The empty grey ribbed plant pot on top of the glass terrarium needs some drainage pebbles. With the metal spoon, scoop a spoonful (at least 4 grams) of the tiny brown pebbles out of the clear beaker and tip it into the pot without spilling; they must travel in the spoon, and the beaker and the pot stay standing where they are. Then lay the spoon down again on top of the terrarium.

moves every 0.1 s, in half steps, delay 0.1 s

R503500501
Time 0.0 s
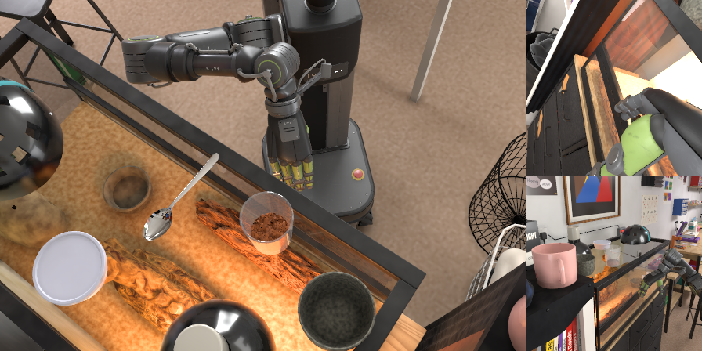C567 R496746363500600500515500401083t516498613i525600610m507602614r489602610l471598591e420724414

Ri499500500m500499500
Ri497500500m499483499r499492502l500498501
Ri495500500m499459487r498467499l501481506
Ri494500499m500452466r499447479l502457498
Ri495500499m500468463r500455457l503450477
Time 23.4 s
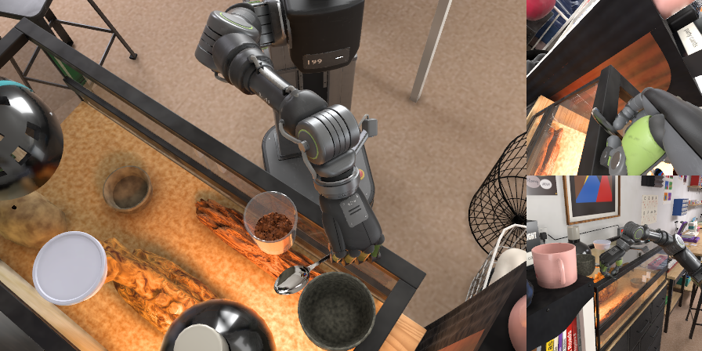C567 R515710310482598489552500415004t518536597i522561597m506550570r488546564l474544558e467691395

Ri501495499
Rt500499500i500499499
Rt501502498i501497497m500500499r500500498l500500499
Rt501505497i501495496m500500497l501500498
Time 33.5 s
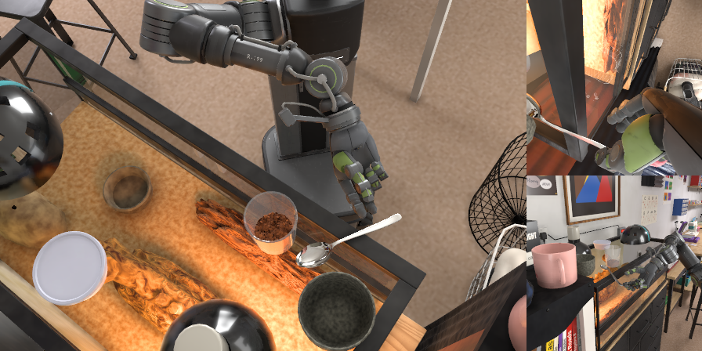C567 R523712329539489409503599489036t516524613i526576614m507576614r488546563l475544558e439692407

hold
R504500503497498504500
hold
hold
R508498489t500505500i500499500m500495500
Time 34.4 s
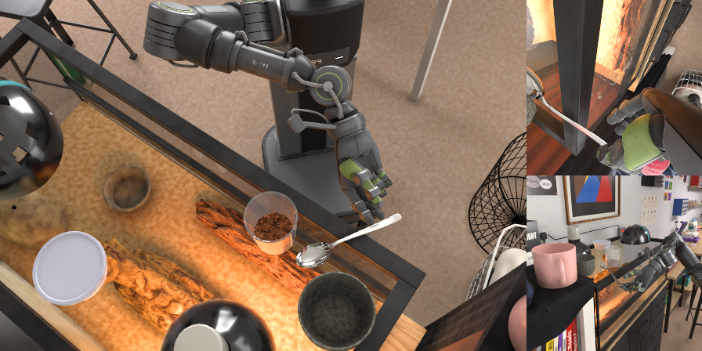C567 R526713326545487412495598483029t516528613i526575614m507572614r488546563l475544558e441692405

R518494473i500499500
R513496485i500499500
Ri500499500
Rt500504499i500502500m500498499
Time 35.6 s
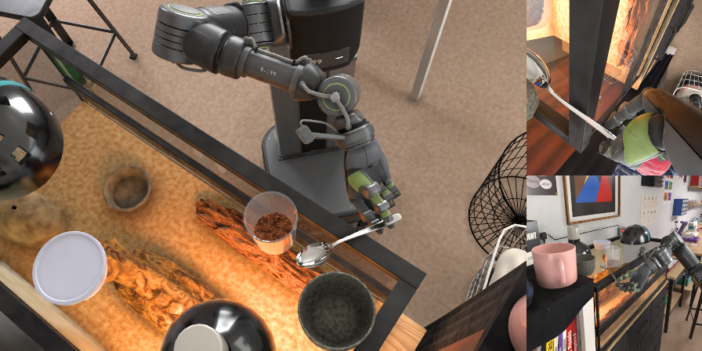C567 R529712321546488412494599484013t516536613i525566613m507563614r488546564l474544558e446691403

Rt500504500m500495500
Rt500505500i500502501m500495500
Rt500505500i500507501m500495500
Rt500505500
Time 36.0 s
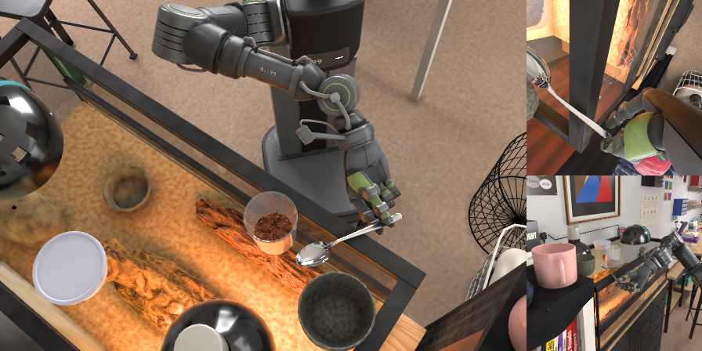C567 R529712321546488412494599484007t516540614i525569614m507557615r488546564l474544558e446691403

Rt501511496i500498500m499494497r500500499l500500499
Rt504526486i499487498m498487492r500500497l500500498
Rt507537474i498479495m498480487
Rt508536474i498483495m497478486l501500498
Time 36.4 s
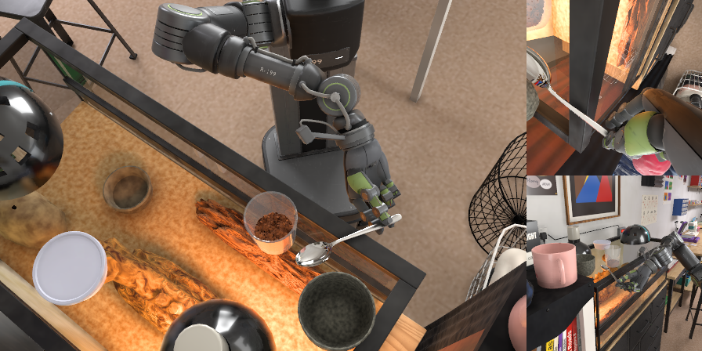C567 R529712321546488412494598484000t516545612i525564613m509558615r488546562l474544557e446691403

Rt508535477i499489496m495474484r500500498l501500498
Rt509534479m496473484r500500498
Rr500500498l500500498
R503492501i499491497r500500498l500500498
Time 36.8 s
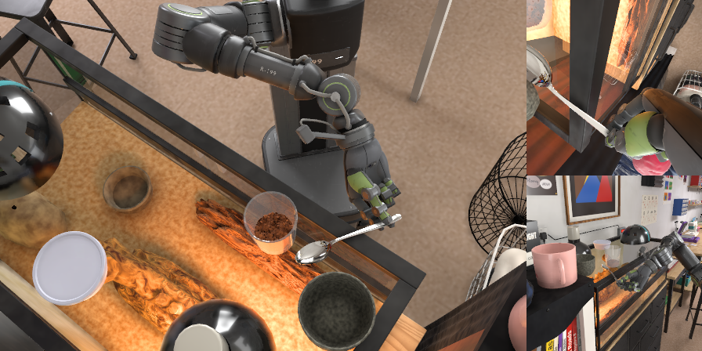C567 R529712321546488412494598484000t514547611i524559612m507559615r488546560l475544555e446691403

R502480499
R502460499m496472482r500500498l500500498
R503448501
R502436504
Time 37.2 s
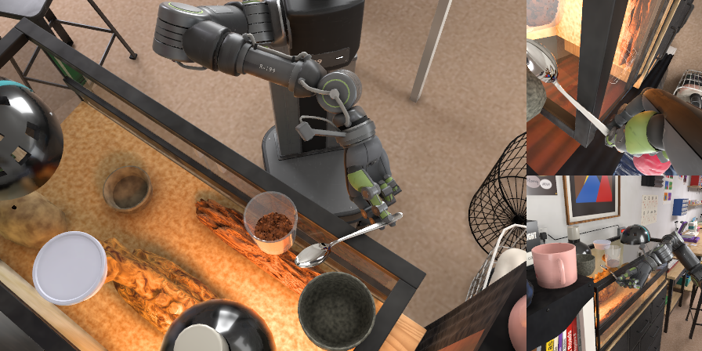C567 R529707321546489412494599484000t515548611i524561612m507558615r488546558l475544552e446691403

R502434504i499488496r499500498l500501499e510494502
R504452503500500500500
Rt508533479i499485495m497475484r500501499
R503496501
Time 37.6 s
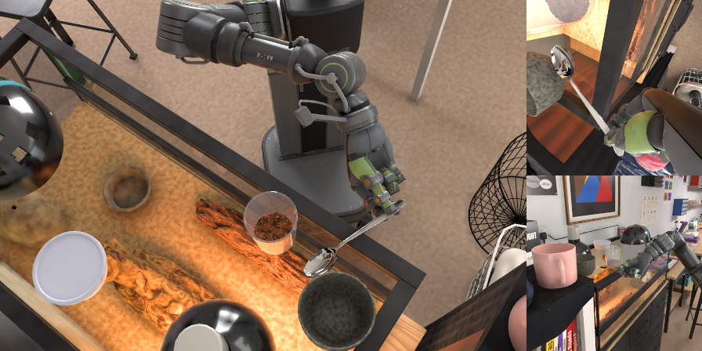C567 R529697321546489412494599484000t517548611i524563613m507556615r488547556l475544551e448689404

hold
hold
R501480502506502490500
R500460500513502482500
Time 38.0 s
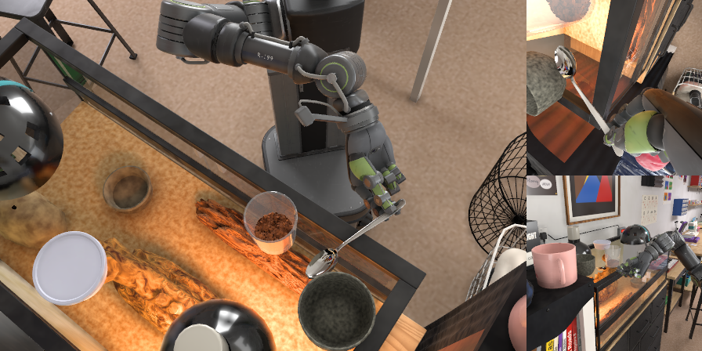C567 R529697321546489412494599485000t517548611i523563613m506555615r488547556l475545551e448689404

R499448498517502476500
R496448497515502477500t506532480i500484495r499501499l500501500
R496450497515502477500
R494448496515502477500
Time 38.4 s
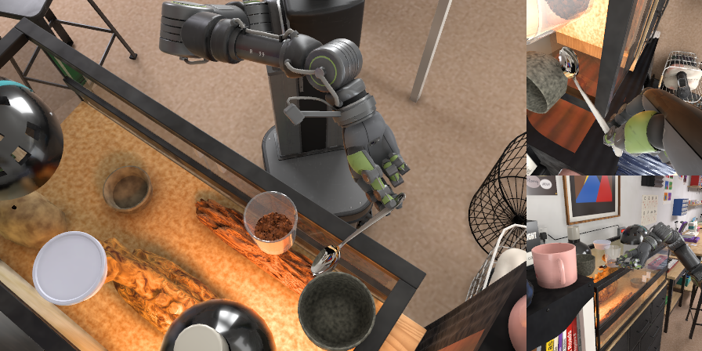C567 R528688320543492410509599495000t518548611i524563613m506555614r488548556l475545551e449689403

R489442496518502473500
R486436494519502470500
R482434491518502469500
R482438491516502470500
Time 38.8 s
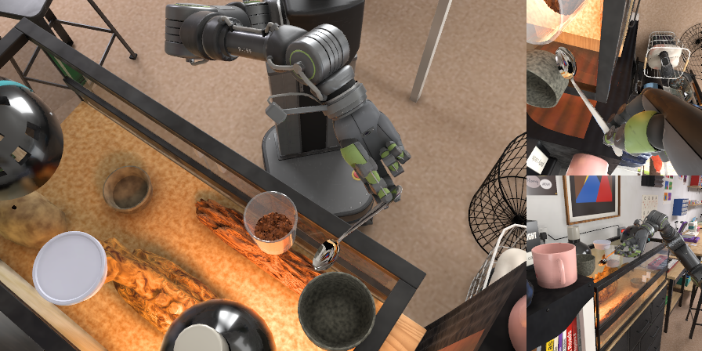C567 R525677319541495409527596507000t518547612i525563613m506555614r487548555l474546551e451689402

R488458495510500479500
R497480499504500491500t504532480m497477485
hold
hold
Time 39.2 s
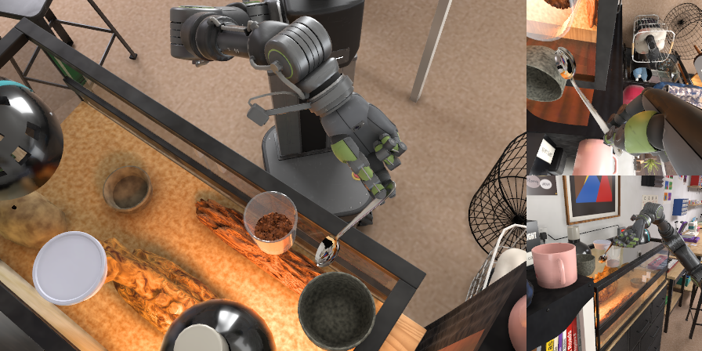C567 R523670317540497408539591513000t518547612i525563613m507555614r487548555l474546551e454689401

hold
R501470506496506502500
R499442512495510503500
R494424519494512505500
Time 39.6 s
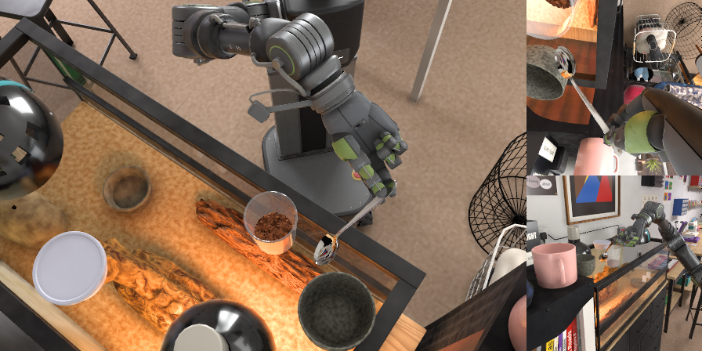C567 R523667318538496408538592512000t517547612i525563613m507555614r487548555l474546551e455688401

R487428522496512506500t504531481
R472438525501510506500
R460454527505508506500
R454474534507506505500
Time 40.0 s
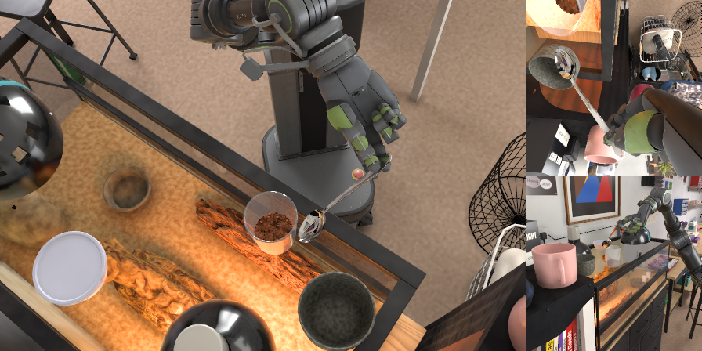C567 R519654322532496405536593508000t517547612i525563613m507555614r487548555l474546551e463684405

R454488538508504503500e472496512
R455500527513498496500
R456506506521490487500
R458514487524486481500t503531481i498483494
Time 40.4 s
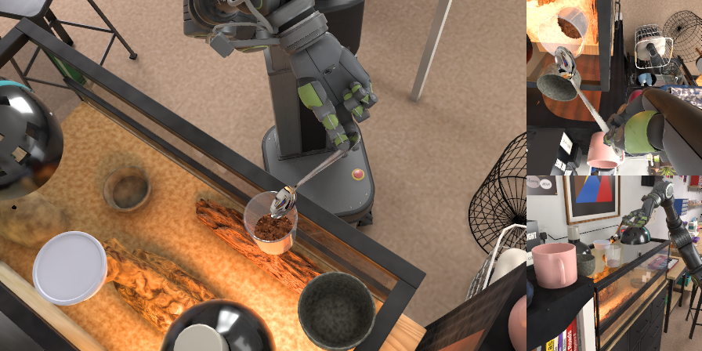C567 R509653327531503405536592515000t517547612i525563613m507555614r487548555l474546551e460683407

R462518483524484477500
R464522482523484475500
R466520486521484474500
R479514493512490483500
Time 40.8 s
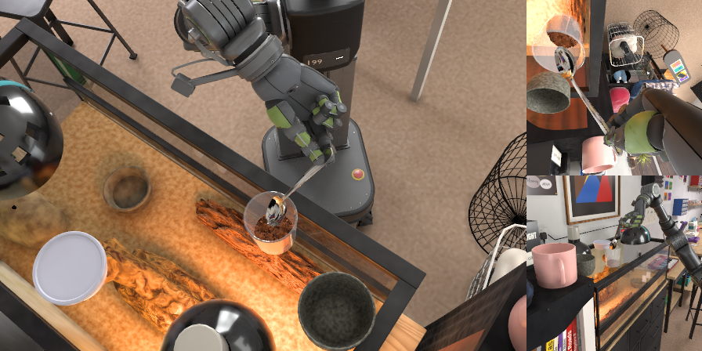C567 R502657324542513410547582534000t517547612i524562613m507555614r487548555l474546551e459686403

hold
R504500503500498500500t503530482
hold
hold
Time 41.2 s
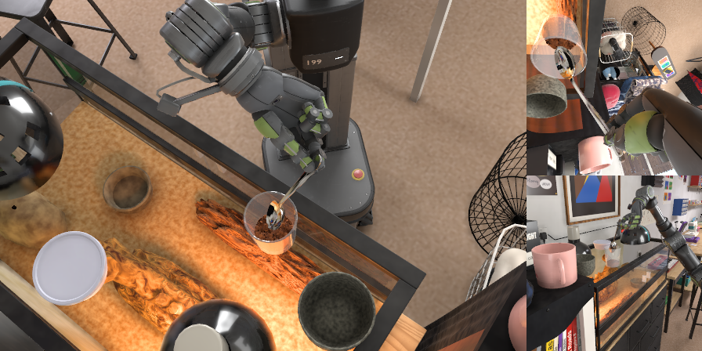C567 R500658323547513412550578538000t517547612i524562613m507555614r487548555l474546551e458688401

hold
R501510502505494497500
R501524502508488494500
R503532501512482492500
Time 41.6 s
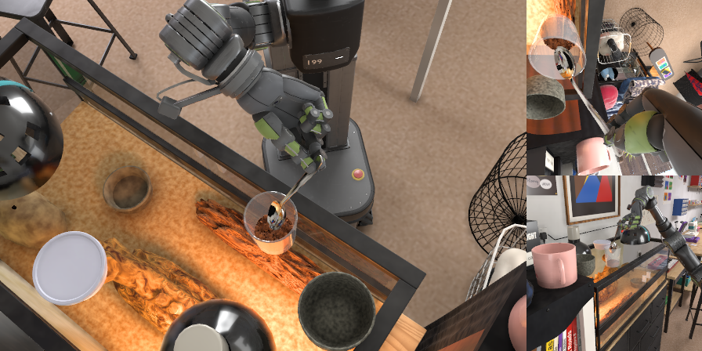C567 R500659323549515414550576541000t517547612i524562613m507555614r487548555l474546551e458688400

R500534500511482490500
R495530498512488487500
R489526496508494485500t502530482m497477484
R490522498
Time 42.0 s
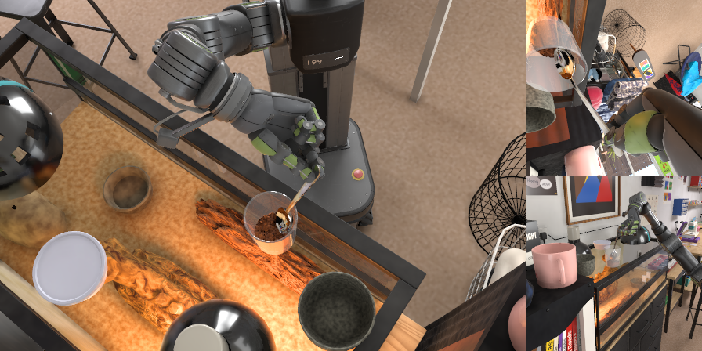C567 R499666322558517420551569551000t517547612i524562613m507555614r487548555l474546551e453692398

R494522501501500497500
R505522506496500513500
R516520510490500525500
R519514511487498529500
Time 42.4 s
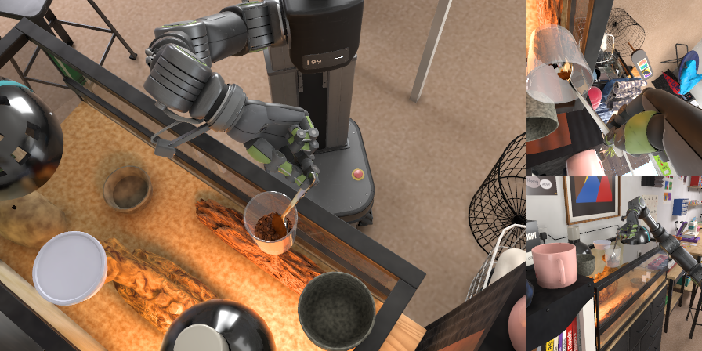C567 R498670322558517420550570551000t516547612i524562612m506555614r487548555l474546551e447695398

R514512506488498526500
R509510504489500523500
R510510506489500523500
R515510508487500529500t502530483
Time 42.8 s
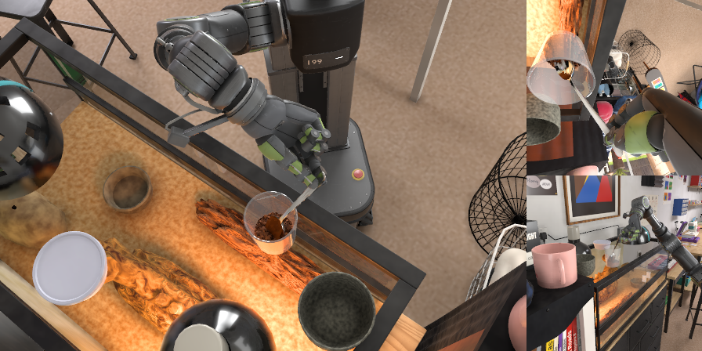C567 R500673323555520419536582545000t516547612i524562612m506555614r487548555l474546551e448693399

R524510513487500531500e513490503
R530508514486500534500
R533506517486500534500
R532504515484500535500
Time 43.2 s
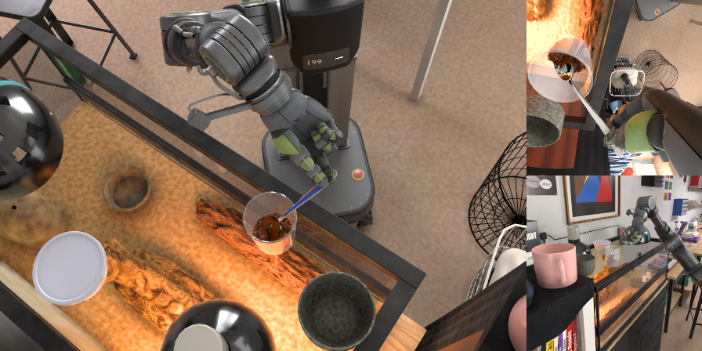C567 R504675325551524417518591537000t516546612i524562612m506554614r487548555l474546551e449692400

R532506515484500535500
R530508514484500535500
R528512515485500537500
R524516513485500537500
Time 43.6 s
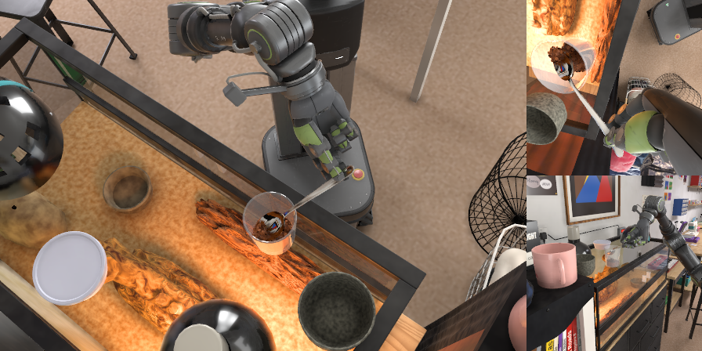C567 R510677327545526415497596527000t516546612i524562612m506554614r487548555l474546551e453688402

R523520511484500535500
R520524508486500534500
R518524509486500534500
R513522507486502534500
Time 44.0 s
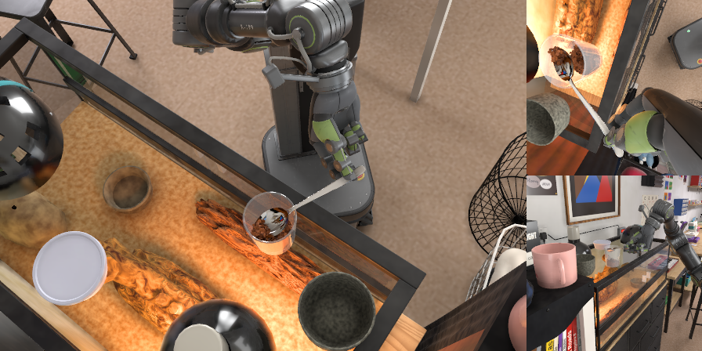C567 R513681329539527412474595518000t516546612i524562612m506554614r487548555l474546551e455686405

R510518506484502535500e509494504
R507516505485500537500
R506514504487500536500
R503510501486500534500
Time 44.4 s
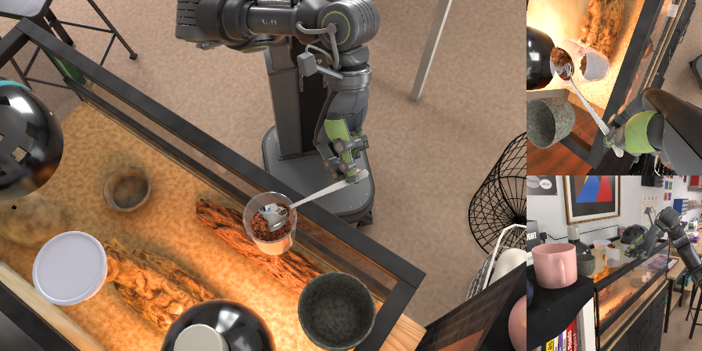C567 R514685330532526409452588508000t516546612i524562612m506554614r487548555l474546551e457684406

R502508499485502532500
R503504501489500523500
hold
R501500502
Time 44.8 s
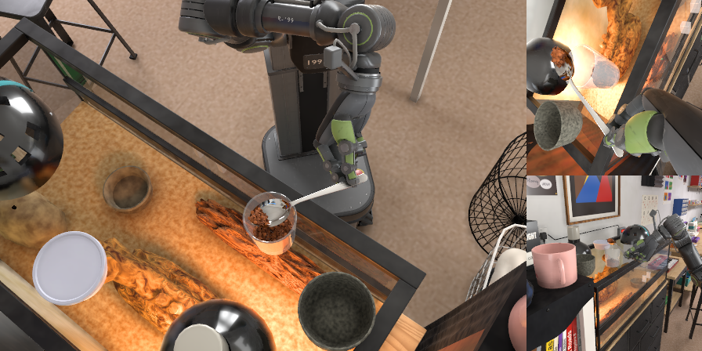C567 R514687329527524407437578502000t516546612i524562612m506554614r487548555l474546551e459683407

hold
hold
hold
hold
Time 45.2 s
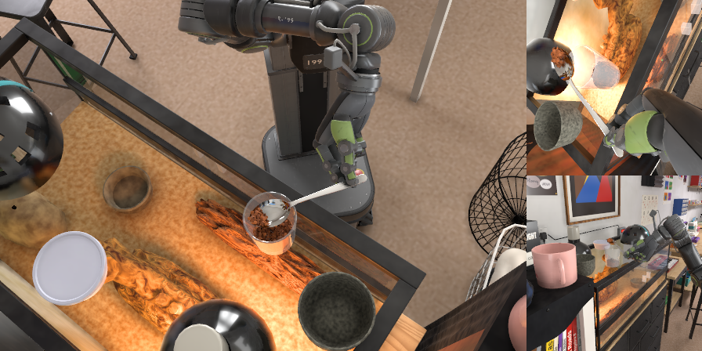C567 R514687329527524407437578502000t516546612i524562612m506554614r487548555l474546551e459683407

R516498483499498498500
R529498463
R540500446497496499500
R544502445
R547510443495498498500
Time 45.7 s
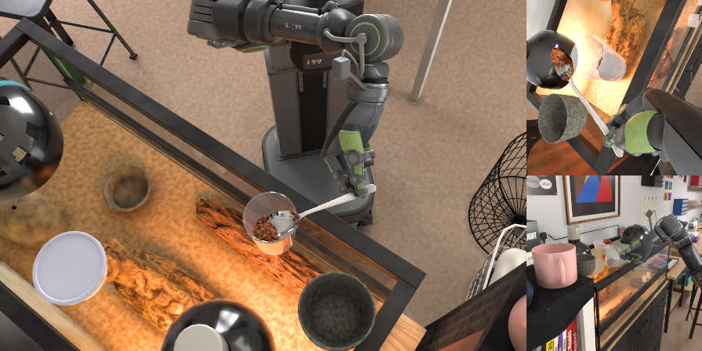C567 R518687323529523407438579501000t516546612i524562612m506554614r487548555l474546551e465683405

R547516443e555524466
R547520443492498497500e555528466
R547520443492498497500
R545518446490496498500
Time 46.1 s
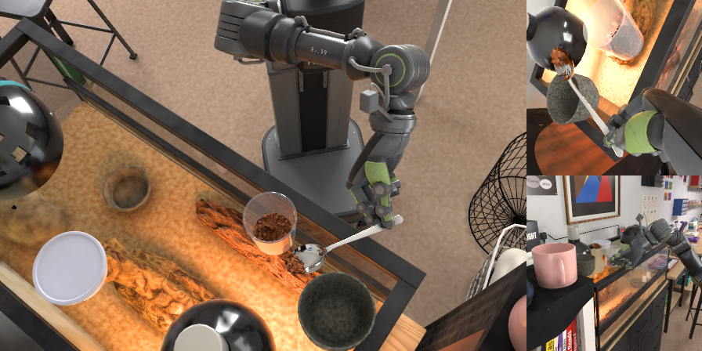C567 R527689312530521407439579498000t516546612i524562612m506554614r487548555l474546551e476687399

R541512453487492497500
R532506466487490491500t502530483i499483494m497477484
R522498478488488481500
R511484490496490470500
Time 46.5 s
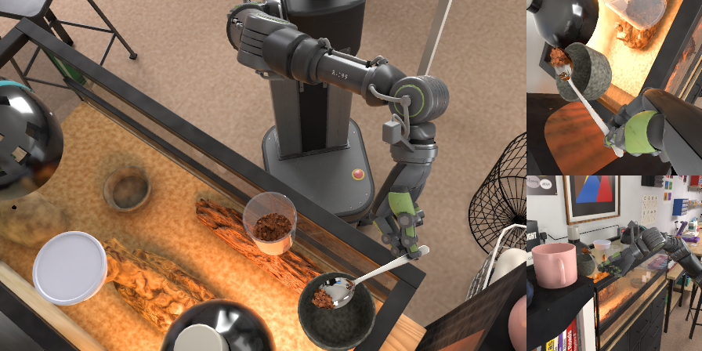C567 R535692302534513407442581490000t516546612i524562612m506554614r487548555l474546551e484692395

R506470499503494465500
R502462504508496462500
R502460504510498462500
R499460503510498462500
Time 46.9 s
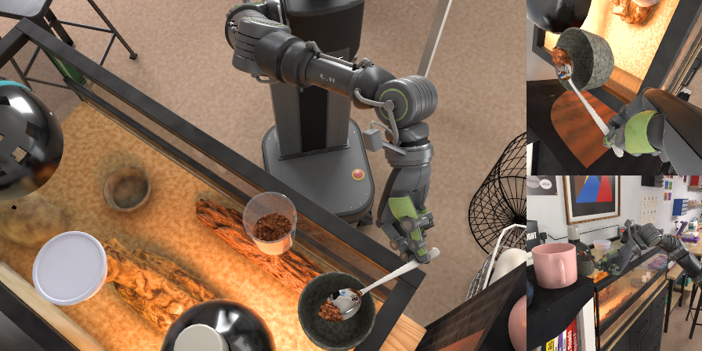C567 R537688300540506409461591488000t516546612i523562612m506554614r487548555l474546551e481692394

R496462500510498462500
R491464500510498462500
R488466499510500462500
R487468500508500462500
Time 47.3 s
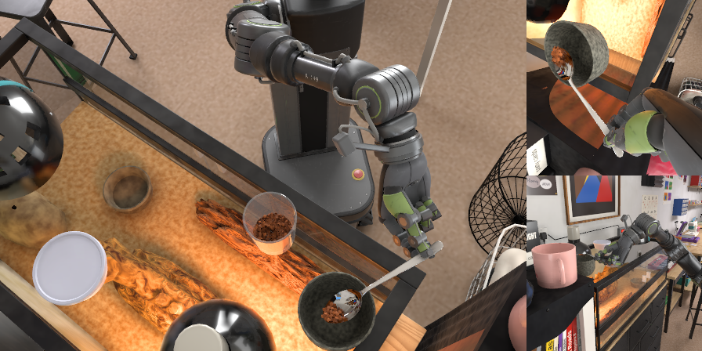C567 R536681300542501409486599495000t516546612i523562612m506554614r487548555l474546551e481693394

R484470499508500462500
R480470496507500461500
R478472496507502461500
R475474495507504461500
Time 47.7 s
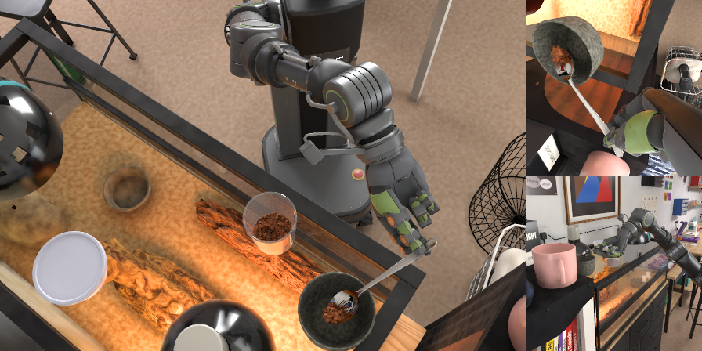C567 R533675299542496409512599501000t516546612i523562612m506554614r487548555l474546551e478693393

R477476494508506462500
R478478491506508463500
R477478489506510463500
R479478488506512463500e479508493
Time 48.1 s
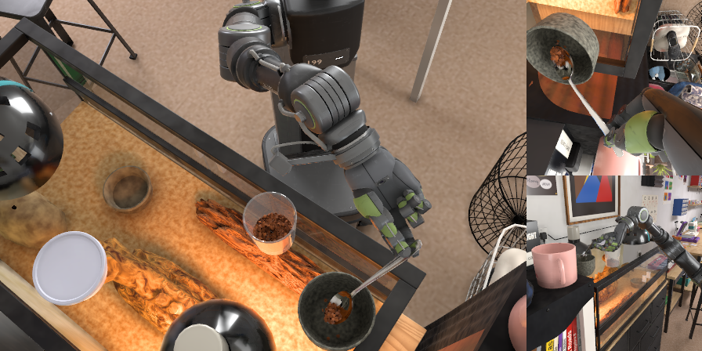C567 R528670297536491407537593505000t516546612i523561612m506554614r487548555l474546551e474694392

R478480487504516464500e482506491
R479482486505520466500e489504496
R479484486506522468500e496502500
R479484486507522470500e504500500
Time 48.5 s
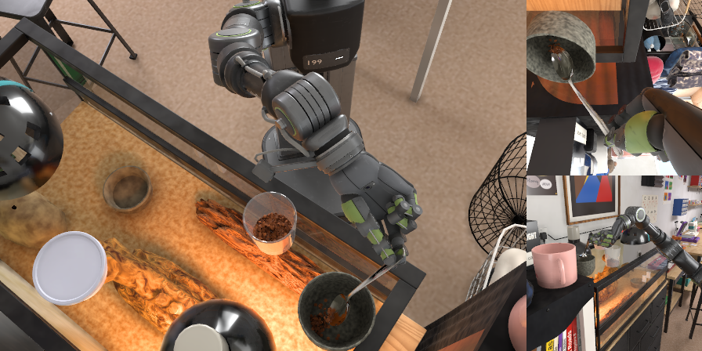C567 R523667294524487404559581504000t516546612i523561612m506554614r487548555l474546551e470695391

R482486487506522472500e509498500
R488490490504516482500e509498500
hold
hold
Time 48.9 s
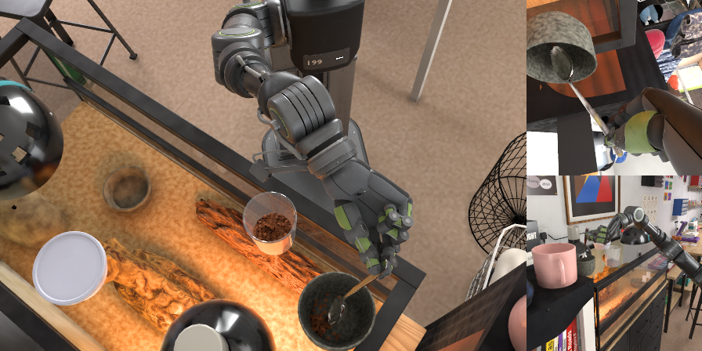C567 R519665291508489401573569498000t516546612i523561612m506554614r487548555l474546551e472695391

R502498504500500500500
R502498504
hold
hold
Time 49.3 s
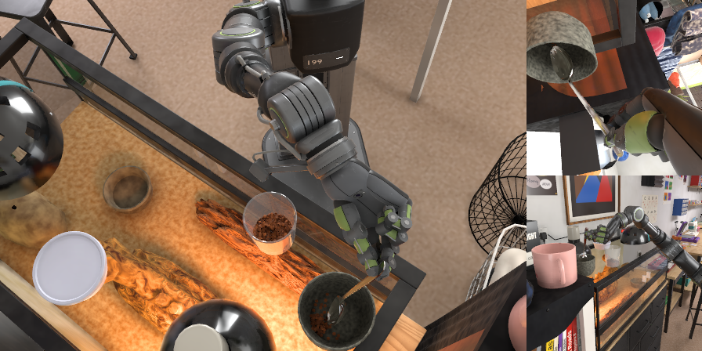C567 R518665290508489401573568498000t516546612i523561612m506554614r487548555l474546551e472694391

hold
hold
R503498505
hold
hold
